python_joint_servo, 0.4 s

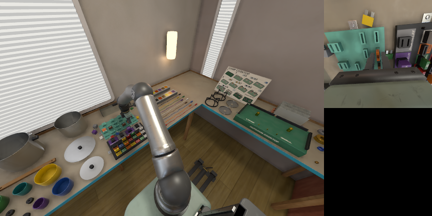R joints 19 57 19 79 -21 48 97, 651 -78 44, -1 0 -100, -100 0 1, 19. Torso joints 536. Base. Camera -4 97 772, 56 -47 -68, -65 -76 0
arm.servo_j([0.327, 0.991, 0.327, 1.380, -0.374, 0.840, 1.690])
arm.gripper.move(0.019)
torso.move(0.536)
base.move(0.000, 0.000, 0.000)

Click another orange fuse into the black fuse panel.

arm.servo_j([0.326, 0.990, 0.327, 1.383, -0.374, 0.838, 1.691])
arm.gripper.move(0.000)
